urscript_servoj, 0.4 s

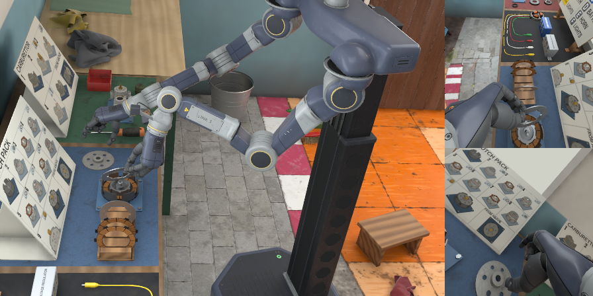R joints 47 43 -83 69 -5 -31 57, 661 -238 93, 39 -2 -92, 92 -4 40, 47, tips 15 4 124, 15 89 124, 6 44 74, -10 40 66, -21 39 60. L joints -27 40 0 69 -22 -94 133, 604 30 172, 52 -38 -76, 6 -87 48, 0, tips 15 -40 124, 23 -52 126, 6 -52 125, -10 -42 56, -22 -42 51. Torso joints 702. Base. Camera 851 1349 1233, -30 -75 -59, -95 30 10
servoj([0.8235, 0.7469, -1.4418, 1.2044, -0.0835, -0.5392, 0.9957]) # right
rq_move(129) # right
set_thumb([0.015, 0.004, 0.124]) # right
set_index([0.015, 0.089, 0.124]) # right
set_middle([0.006, 0.044, 0.074]) # right
set_ring([-0.010, 0.040, 0.066]) # right
set_little([-0.021, 0.039, 0.060]) # right
servoj([-0.4644, 0.7034, 0.0008, 1.2071, -0.3787, -1.6404, 2.3137]) # left
rq_move(255) # left
set_thumb([0.015, -0.040, 0.124]) # left
set_index([0.023, -0.052, 0.126]) # left
set_middle([0.006, -0.052, 0.125]) # left
set_ring([-0.010, -0.042, 0.056]) # left
set_little([-0.022, -0.042, 0.051]) # left
set_torso([0.702])
set_base([0.000, 0.000, 0.0000])

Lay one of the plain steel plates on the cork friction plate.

set_thumb([0.016, 0.004, 0.124]) # right
servoj([-0.5049, 0.6778, 0.1140, 1.2487, -0.2420, -1.6095, 2.4628]) # left
rq_move(254) # left
set_thumb([0.017, -0.060, 0.116]) # left
set_index([0.021, -0.041, 0.122]) # left
set_middle([0.005, -0.043, 0.120]) # left
set_little([-0.021, -0.041, 0.051]) # left
set_base([0.000, 0.000, -0.0001])
